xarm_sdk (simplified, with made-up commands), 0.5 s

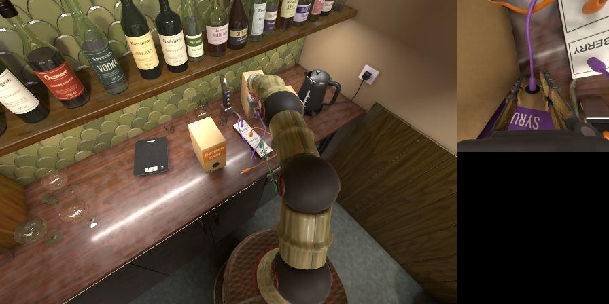R 807 -245 61, 19 -24 -95, 5 97 -23, 33. Base. Camera 50 168 921, 54 -17 -83, -29 -96 0
arm.set_servo_cartesian([807.5, -245.4, 61.4, -166.2, 11.3, 179.6])
arm.set_gripper_position(211)
base.move(0.0, 0.0, 0.0)

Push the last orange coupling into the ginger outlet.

arm.set_servo_cartesian([802.0, -238.4, 88.4, -166.1, 11.8, 181.1])
base.move(0.2, -0.1, 0.0)
